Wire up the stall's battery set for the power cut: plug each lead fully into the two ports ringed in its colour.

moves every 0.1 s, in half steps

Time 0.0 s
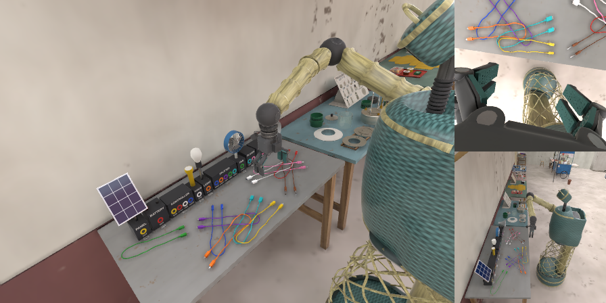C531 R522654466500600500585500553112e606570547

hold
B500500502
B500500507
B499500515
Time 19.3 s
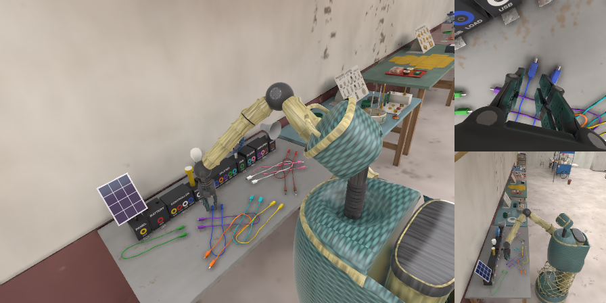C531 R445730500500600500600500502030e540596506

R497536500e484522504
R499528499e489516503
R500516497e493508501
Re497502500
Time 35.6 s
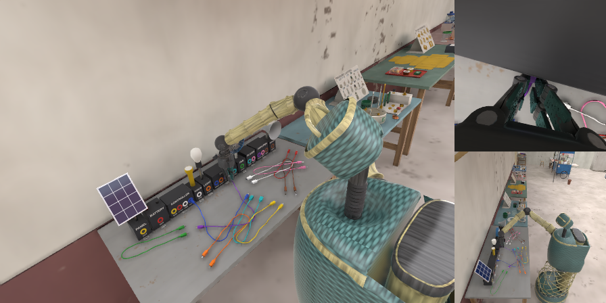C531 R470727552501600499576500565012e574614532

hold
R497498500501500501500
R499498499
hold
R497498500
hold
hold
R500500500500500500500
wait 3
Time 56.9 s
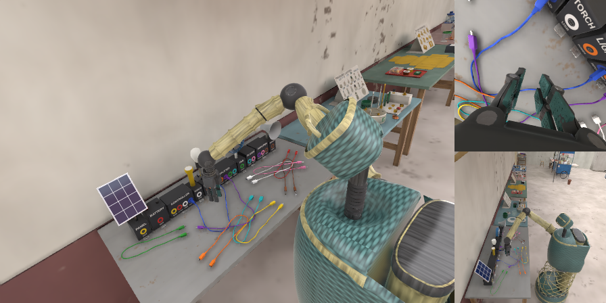C531 R451719502500600501530499595030e557605521

R470502371497424500500e453508485
R471500370497420500500e448512482
R471498373500422500500e445512479
R470502371500424500500e438516475
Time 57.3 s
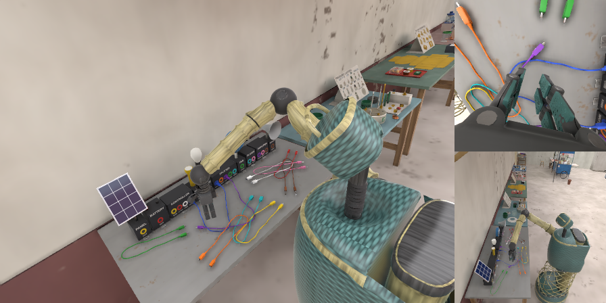C531 R445719474500600501470499596030e545606516

R470504371497428500500e435514469
R470506371497434500500e431518465
R472514377499446499500e426522461
R475524391500458500500e432522461
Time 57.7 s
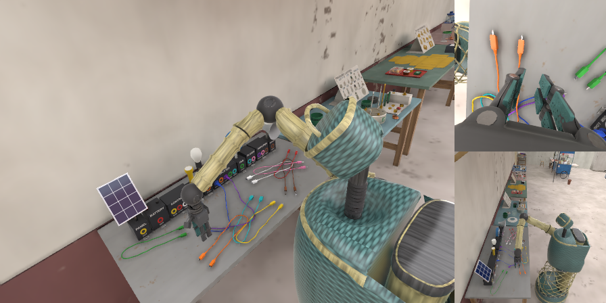C531 R439721446501600500430500572030e530610508

R481524422499474501500e450518471
R490516453499488501500e470514482
R497508480499496501500e487508493
Re499502499
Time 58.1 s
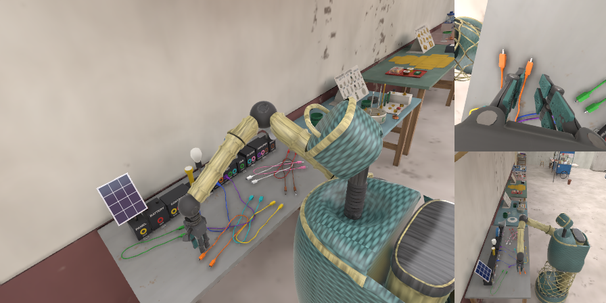C531 R437724437500600500424500565030e522613503

hold
hold
R504514499
R510530496500498500500
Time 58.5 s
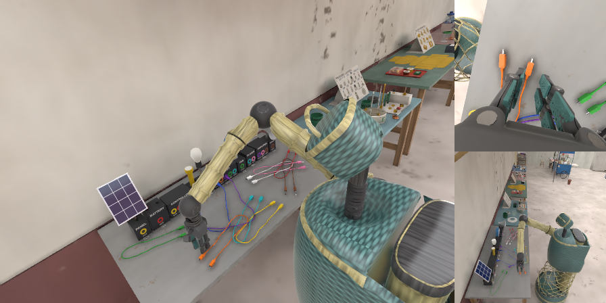C531 R438727437500600500424500565030e522613503

R510536496
R507536496500498500500e489520503
R503534497e489524503
R500530500
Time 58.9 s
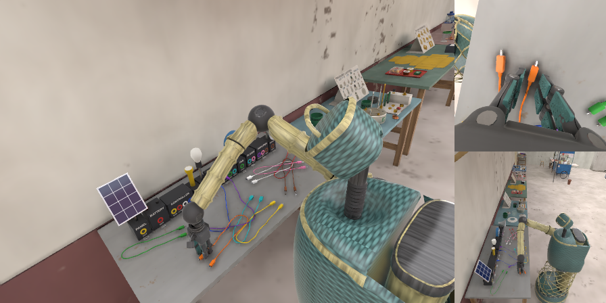C531 R439734436500600500423500564030e519617503

R500516500
hold
hold
R500500500500500500470
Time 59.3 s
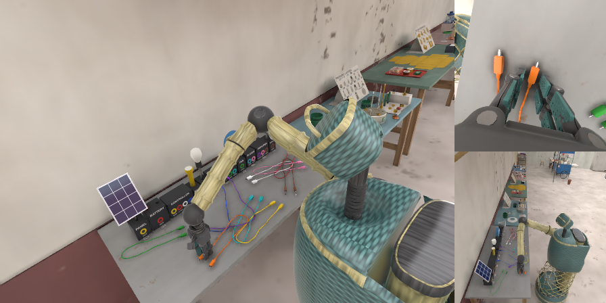C531 R439736436500600500423500564030e519618503

hold
hold
hold
R500498500
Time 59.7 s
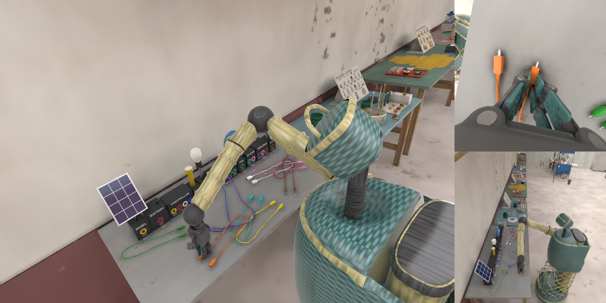C531 R439736436500600500423500564012e519618503

R500488500
R500476500
R501464499
R500460500e511484503
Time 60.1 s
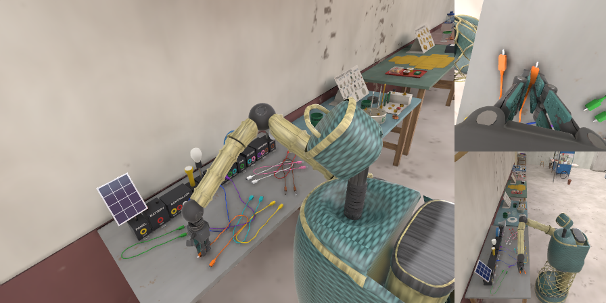C531 R439730436500600500423500564012e520615503

R500474500
hold
hold
hold
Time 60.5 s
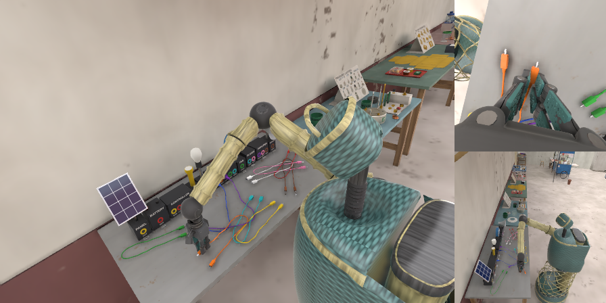C531 R439728436500600500423500564012e521614503

R506482508501504499500
R511462523501508499500
R519438538500518500500e550466521
R527422552500528500500e567458526
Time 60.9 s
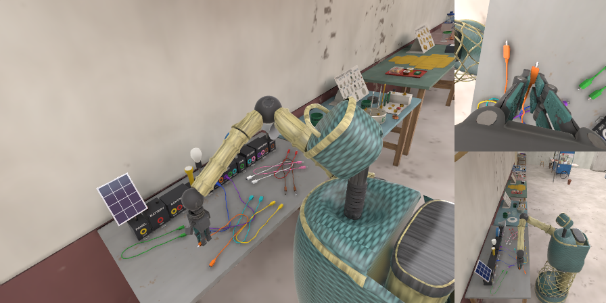C531 R442718442500600500430500572012e527609505

R534416565499534499500e579450525
R539418572499540499500e586448524
R543432579501544499500e585456522
R544446586501548499500e582464522
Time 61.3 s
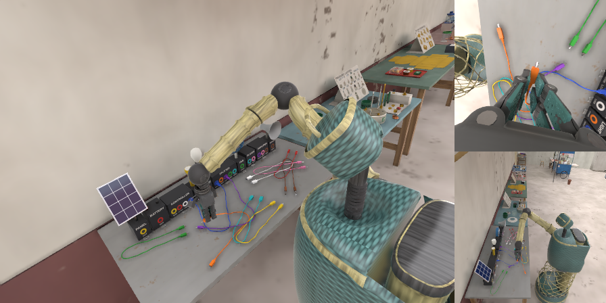C531 R451701459500600500456500590012e546598511

R544464592500550500500e581472524
R549478596500552500500e579478522
R553492603501556499500e581484521
R554504604501558499500e576490519
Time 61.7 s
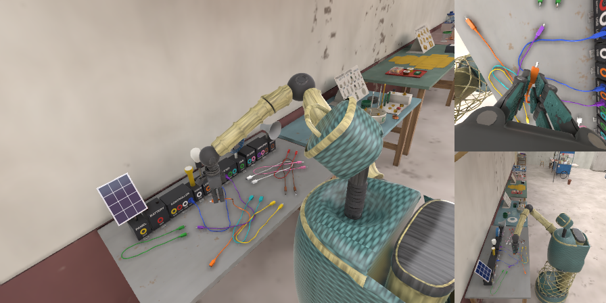C531 R460697478500600499490501599012e564593517

R556514606501560499500e571496519
R554522604501558499500e565500519
R551534602503556500500e555506518
R549546599503556500500e545512517
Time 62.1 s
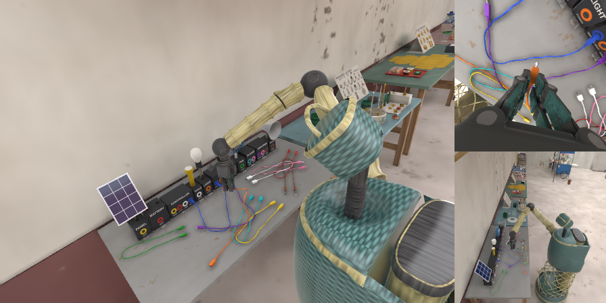C531 R473704504500600500539500592012e579594521

R536556597501550499500e530520518
R522560597501546499500e510526518
R499562598503542500500e490532518
R479560595501536501500e470538519
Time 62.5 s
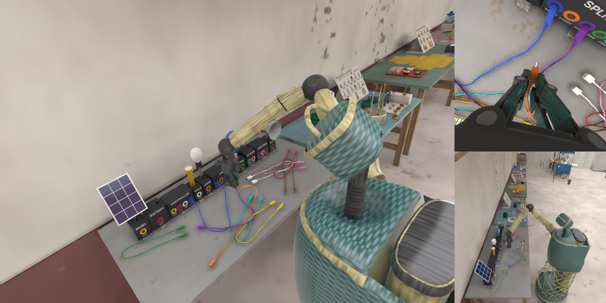C531 R476717526501600499568500573012e582600526

R461556588501528501500e455544517
R454548578503518500500e451544513
R462534555503508500500
R473520533
